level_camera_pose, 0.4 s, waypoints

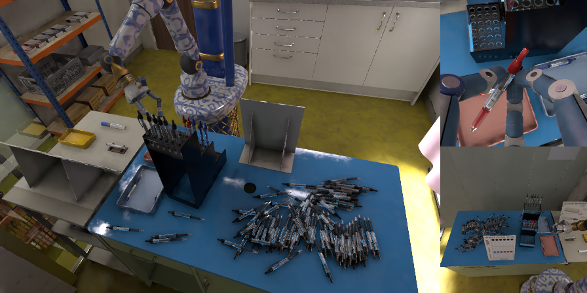R -292 621 744, 55 70 -45, -79 29 -54, 7, tips 0 -18 146, 7 6 147, -6 5 147. Base. Camera 858, -5 73 68, 100 7 0
R427655436555570455421529446007t500500500i500500500m500500500 B500500500

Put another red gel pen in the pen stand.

R439641428570531436430514430000t500506498i492493495m506495496
